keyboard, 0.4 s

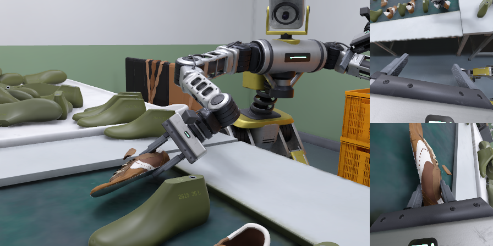R -75 289 842, -80 58 -15, -59 -72 35, 41. L 540 68 1205, -55 62 -56, -44 35 82, 110. Camera 324, 0 22 97, 100 -1 0

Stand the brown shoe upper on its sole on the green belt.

R> a3 f8 s2 i1 j1 x5
